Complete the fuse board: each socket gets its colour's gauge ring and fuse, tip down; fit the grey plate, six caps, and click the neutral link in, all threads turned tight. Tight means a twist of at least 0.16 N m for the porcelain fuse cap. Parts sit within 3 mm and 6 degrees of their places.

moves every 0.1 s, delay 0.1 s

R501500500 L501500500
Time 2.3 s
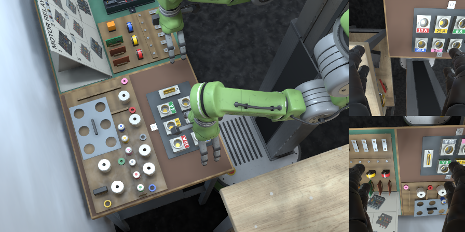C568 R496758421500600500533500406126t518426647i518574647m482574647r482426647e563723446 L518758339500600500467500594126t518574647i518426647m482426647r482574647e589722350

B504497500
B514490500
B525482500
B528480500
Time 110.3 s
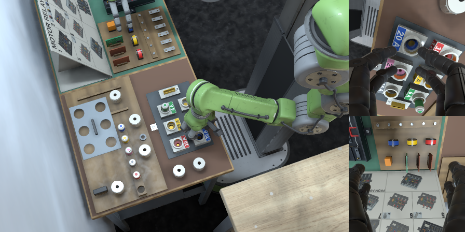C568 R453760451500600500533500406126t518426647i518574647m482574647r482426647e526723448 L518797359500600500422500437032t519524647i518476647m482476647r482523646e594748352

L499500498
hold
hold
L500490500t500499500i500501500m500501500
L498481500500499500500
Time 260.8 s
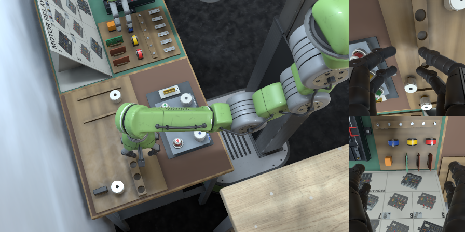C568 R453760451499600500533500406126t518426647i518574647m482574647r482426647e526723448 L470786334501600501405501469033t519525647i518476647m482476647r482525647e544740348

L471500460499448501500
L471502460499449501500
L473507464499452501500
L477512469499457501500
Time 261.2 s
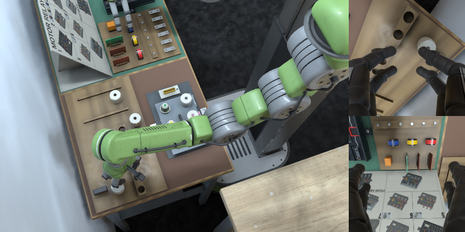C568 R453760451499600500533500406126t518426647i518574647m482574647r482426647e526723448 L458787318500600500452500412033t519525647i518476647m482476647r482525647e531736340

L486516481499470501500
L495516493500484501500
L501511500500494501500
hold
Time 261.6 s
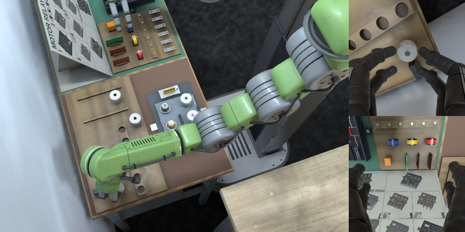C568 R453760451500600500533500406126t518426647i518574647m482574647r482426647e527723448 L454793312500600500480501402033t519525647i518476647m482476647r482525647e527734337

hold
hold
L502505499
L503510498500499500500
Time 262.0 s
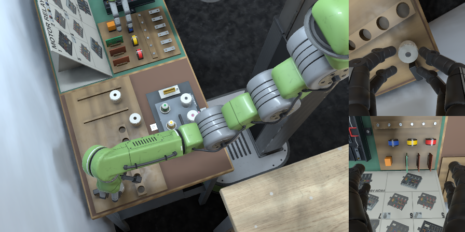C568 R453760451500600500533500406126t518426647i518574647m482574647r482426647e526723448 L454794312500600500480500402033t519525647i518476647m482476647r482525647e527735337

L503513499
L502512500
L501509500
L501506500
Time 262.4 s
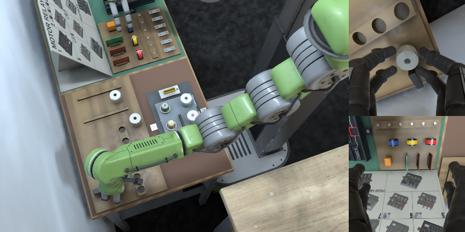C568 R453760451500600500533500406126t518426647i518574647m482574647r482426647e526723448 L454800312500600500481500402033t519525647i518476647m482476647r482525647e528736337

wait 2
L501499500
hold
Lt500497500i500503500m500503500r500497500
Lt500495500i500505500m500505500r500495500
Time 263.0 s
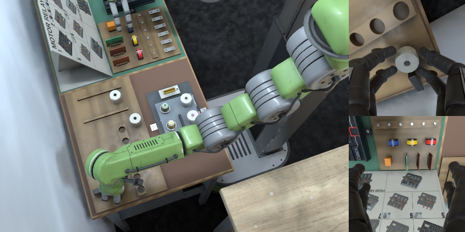C568 R453760451500600500533500406126t518426647i518574647m482574647r482426647e526723448 L454800312500600500481500402032t519524647i518476647m482476647r482524647e528736337

Li500505500m500505500r500495500
Lt500495500i500506500m500505500r500495500
Lt500498499i500503499m500503499r500497499
Lt500494498i500509497m500509497r500491497
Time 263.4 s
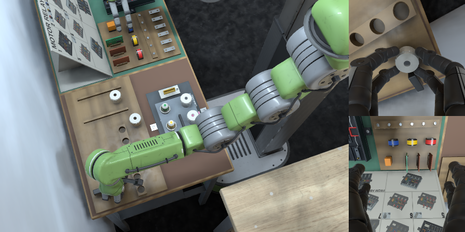C568 R453760451500600500533500406126t518426647i518574647m482574647r482426647e526723448 L454800312500600500481500402022t519519647i518481647m482481647r482519647e528736337

Lt500489496i500516494m500515494r500484494
Lt500487495i500519492m500518492r500481492
Lt499492497i500512496m500511496r500489496
Li500511496
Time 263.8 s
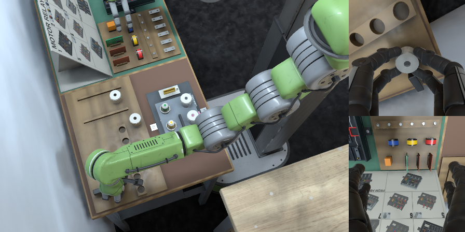C568 R453760451500600500533500406126t518426647i518574647m482574647r482426647e526723448 L454800312500600500481500402016t519517646i518484646m482484645r482516645e528736337

Lm500510497
hold
hold
L501492500
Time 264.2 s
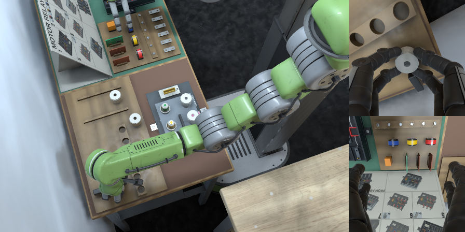C568 R453760451500600500533500406126t518426647i518574647m482574647r482426647e526723448 L454800312500600500481500402017t519517646i518484646m482484646r482516645e528736337

L501482500
L501468500
L503459502500497500500i500512495m500512495r500489496
L509462506500486500500t500491496i500514494m500514494r500487495
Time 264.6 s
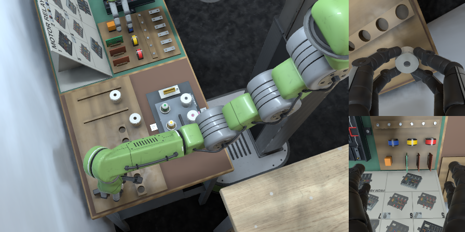C568 R453760451500600500533500406126t518426647i518574647m482574647r482426647e526723448 L455789312499600500483500402017t519517646i518484646m482484646r482516645e528735337

L516473512500473500500t500489496i500516493m500516494r500485494
L525484519500461499500m500516494r500484494
L531492524501453499500
L535497526501450499500
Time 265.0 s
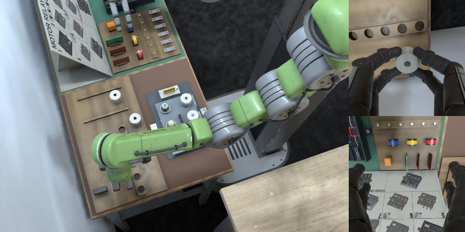C568 R453760451500600500533500406126t518426647i518574647m482574647r482426647e526723448 L464781319499600500534500406016t519517646i518484645m482485645r482516645e536739342

L536499527501449499500
L535500527501449499500
L535501527501449499500
L535501526500449499500
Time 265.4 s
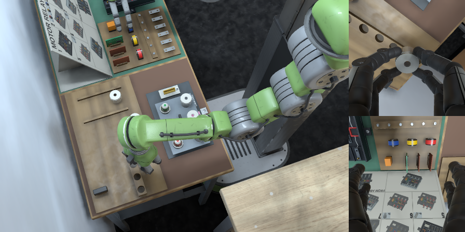C568 R453760451500600500533500406126t518426647i518574647m482574647r482426647e526723448 L479780331499600500589501454016t519517646i518484645m482485645r482516645e550745348

L535501527500449499500
L535502527501449500500
L535503526501450500500
L533505524501453499500
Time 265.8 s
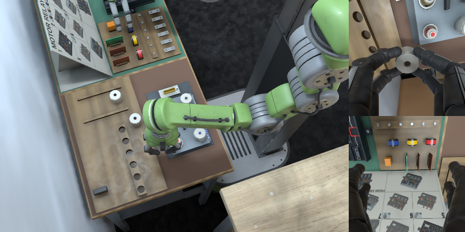C568 R453760451500600500533500406126t518426647i518574647m482574647r482426647e526723448 L493781342499600499596501527016t519517646i518484645m482485645r482516645e565747352

L529508522501457499500
L520511515501469500500
L511512508501481500500
L504508503500491499500
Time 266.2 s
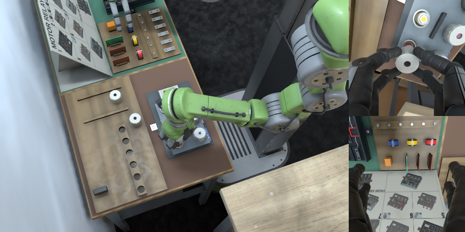C568 R453760451500600500533500406126t518426647i518574647m482574647r482426647e526723448 L502785349499600500573501568016t519517646i518484645m482485645r482516645e574750354

Lt499491496i500513495m500512495r500487495e507485500
Lt499493498i500510497m500509497r500490497
Le507484501
Lt499493497
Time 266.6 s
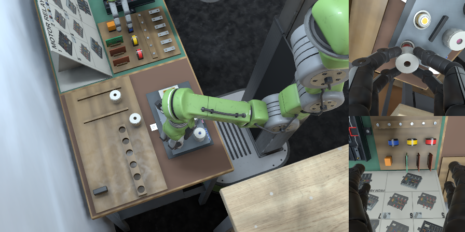C568 R453760451500600500533500406126t518426647i518574647m482574647r482426647e526723448 L502786349500600499572500570017t519517646i518484646m482484645r482517646e574751354

Lr500489496
L501501500
L501506500501500501500
L501512499
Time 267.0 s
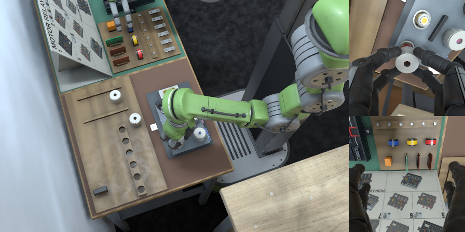C568 R453760451500600500533500406126t518426647i518574647m482574647r482426647e526723448 L502787349500600500572500570017t519517645i518484646m482484646r482516646e575751354

L500515499
L501514500
L501511501t500491497i500513495m500512495r500487495
L501507500t500492497i500511496m500510496r500489496
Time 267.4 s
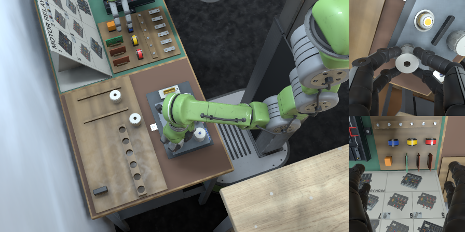C568 R453760451500600500533500406126t518426647i518574647m482574647r482426647e526723448 L502793349500600500572500570016t519517645i518484646m482484645r482516646e576753354

hold
Li500511496m500511496r500488496
Lt499490496i500513495m500513495r500486495
Lt499489496i500515494m500515494r500484494
L501501500500502500500i500516493m500516493r500484493
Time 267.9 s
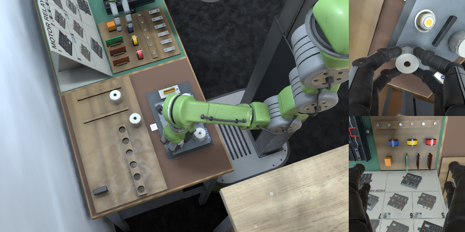C568 R453760451500600500533500406126t518426647i518574647m482574647r482426647e526723448 L502794349499600500572500570016t519517645i518484646m482484645r482516646e576753354

L501501500500514500500m500516494
L501501500500528500500
L501500500500542500500
L501501500500553500500
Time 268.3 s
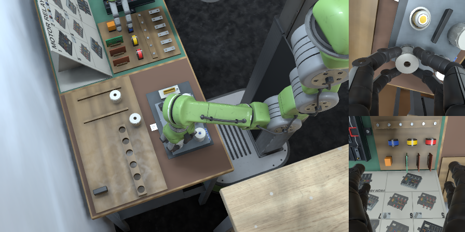C568 R453760451500600500533500406126t518426647i518574647m482574647r482426647e526723448 L502794349499600500588500547016t519516645i518485645m482484645r482516645e576753354

L501501500499557500500
L501500500499557500500
L501501500500557500500
L501501499500558500500
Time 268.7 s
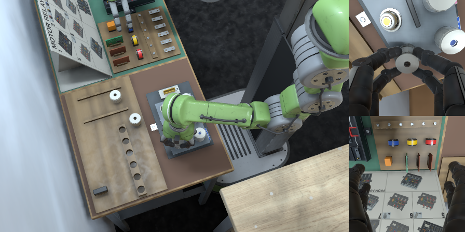C568 R453760451500600500533500406126t518426647i518574647m482574647r482426647e526723448 L502794349500600500594500467016t519516645i518485645m482485645r482516645e577751354

L501501499500558500500
L501501499500557500500
L501501499500557500500
L501501499499557501500
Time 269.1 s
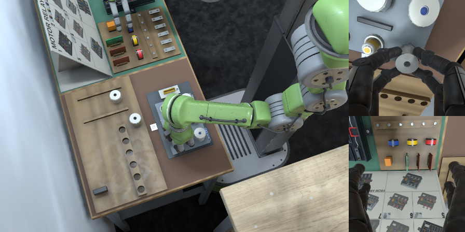C568 R453760451500600500533500406126t518426647i518574647m482574647r482426647e526723448 L502794349500600501537501407016t519516645i518485645m482485645r482516645e577750354

L501501499499557501500
L501501499500557500500
L501501499500557500500
L501501499500557500500
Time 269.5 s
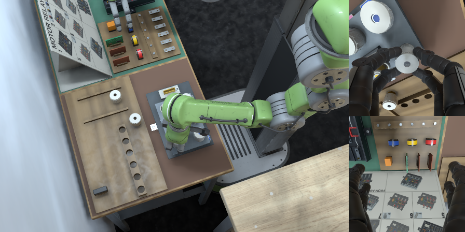C568 R453760451500600500533500406126t518426647i518574647m482574647r482426647e526723448 L502794349500600501455500411016t519516645i518484645m482484645r482516645e577748354

L501501499499557500500
L501501499500557501500
L501501499500557501500
L501501499500557500500
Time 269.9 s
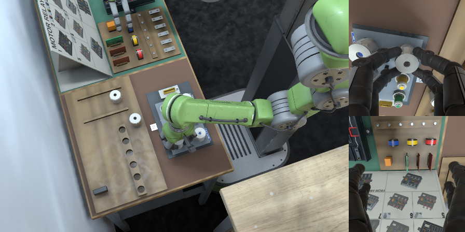C568 R453760451500600500533500406126t518426647i518574647m482574647r482426647e526723448 L502794349500600501403500474015t519516645i518484645m482484645r482516645e578746354

L501501499499558500500
L500501499500557501500
L501501499500557501500
L501501499500557500500
